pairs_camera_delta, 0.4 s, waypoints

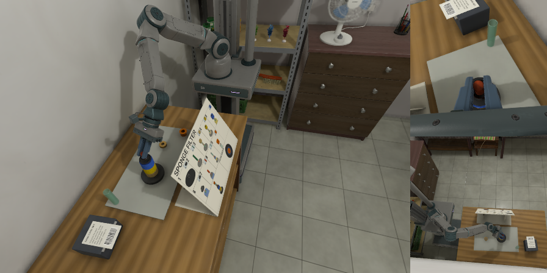R -248 70 849, -31 93 20, -84 -37 40, 15. Base. Camera 824, -9 -66 -75

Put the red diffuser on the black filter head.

position x=+1 y=+14 z=+15 rotation rx=+1.6 ry=+0.4 rz=-0.6 grip=-8 | base forward=+0 left=+0 turn_left=+0.0
